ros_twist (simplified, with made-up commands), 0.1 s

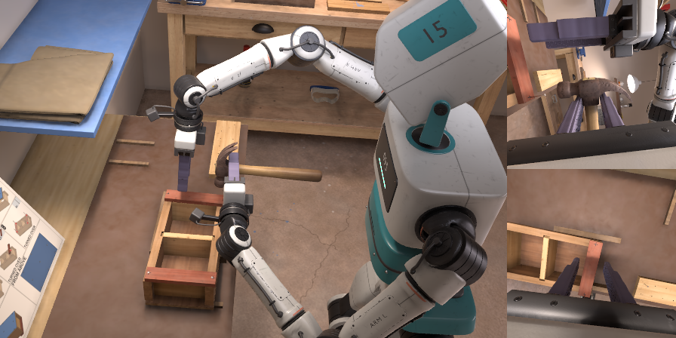R 608 -121 1001, 6 8 -99, 4 -100 -7, 52. L 483 -119 1066, 7 -100 0, -1 0 100, 33. Base. Camera 446 922 1974, -1 -75 -66, -100 -4 6

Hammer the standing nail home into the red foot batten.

right_twist: {linear: {x: 0.009, y: -0.002, z: -0.050}, angular: {x: -0.13, y: 0.27, z: -0.20}}
right_gripper: {position: 0.052}
left_twist: {linear: {x: 0.000, y: 0.000, z: 0.000}, angular: {x: 0.00, y: 0.00, z: 0.00}}
left_gripper: {position: 0.001}
cmd_vel: {linear: {x: 0.000, y: 0.000}, angular: {z: 0.00}}
